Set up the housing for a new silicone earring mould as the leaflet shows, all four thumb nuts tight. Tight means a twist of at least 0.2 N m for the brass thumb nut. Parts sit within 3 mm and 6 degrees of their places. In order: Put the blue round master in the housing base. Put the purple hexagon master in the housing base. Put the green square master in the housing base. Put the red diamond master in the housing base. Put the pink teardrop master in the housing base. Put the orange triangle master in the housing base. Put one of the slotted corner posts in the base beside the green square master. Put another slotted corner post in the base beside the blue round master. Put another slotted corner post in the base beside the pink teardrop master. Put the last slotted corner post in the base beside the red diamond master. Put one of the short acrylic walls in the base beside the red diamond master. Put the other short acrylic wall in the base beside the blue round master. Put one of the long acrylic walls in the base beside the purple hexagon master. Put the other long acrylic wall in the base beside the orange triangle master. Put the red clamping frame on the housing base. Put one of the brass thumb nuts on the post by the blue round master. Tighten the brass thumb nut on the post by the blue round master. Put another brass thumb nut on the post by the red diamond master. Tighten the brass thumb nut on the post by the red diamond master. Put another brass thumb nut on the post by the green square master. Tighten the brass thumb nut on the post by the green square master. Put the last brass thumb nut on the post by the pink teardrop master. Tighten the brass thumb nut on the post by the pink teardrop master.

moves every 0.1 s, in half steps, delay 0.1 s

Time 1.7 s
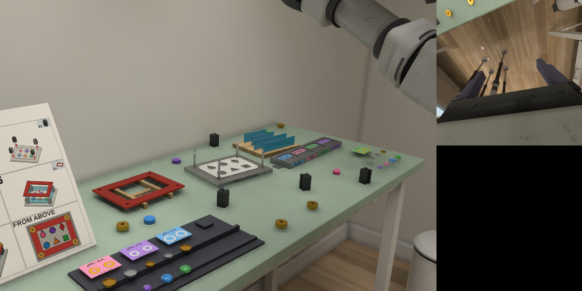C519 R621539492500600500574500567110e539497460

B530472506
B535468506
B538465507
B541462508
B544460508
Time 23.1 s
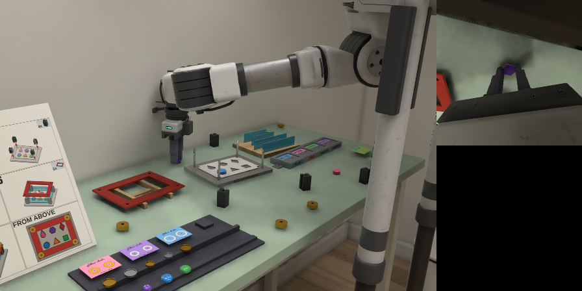C519 R474624578500600500528500596025e492550491

hold
hold
R500484500
R504466498
R523448493500502500500
R549444486500504500500
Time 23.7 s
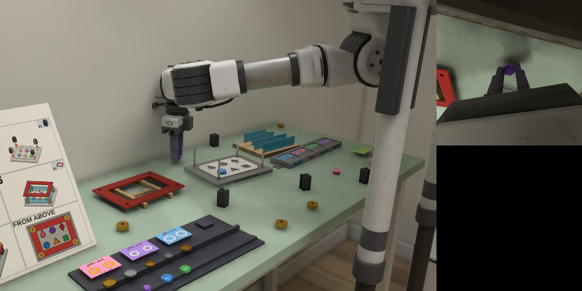C519 R475620578500600500528500596024e491548491

R574460477500506500500
R590482474500506498500
R597496471498506498500e505506471
R595502471498506498500
R586508474500506500500
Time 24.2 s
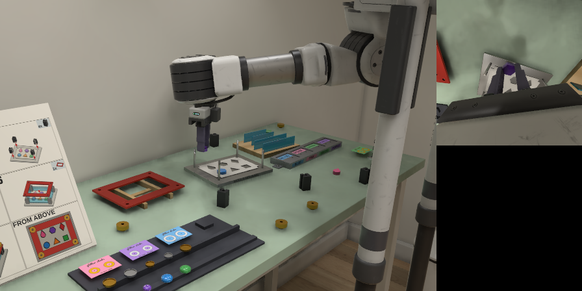C519 R496612572500600500533500594024e492545483

R570516480500506500500
R539522489
R514526496
R502520500
R500512500
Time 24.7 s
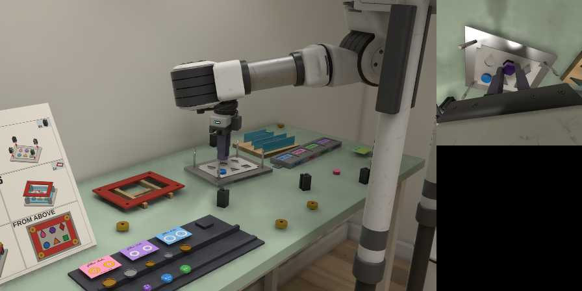C519 R508618568500600500536500593024e492548481

hold
hold
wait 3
R500506498
R500512496
R500514498
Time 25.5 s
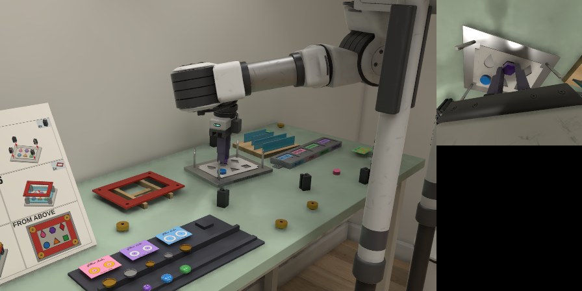C519 R508619568500600500536500593024e493548481

R500512500
R500510500
R500508500
hold
hold
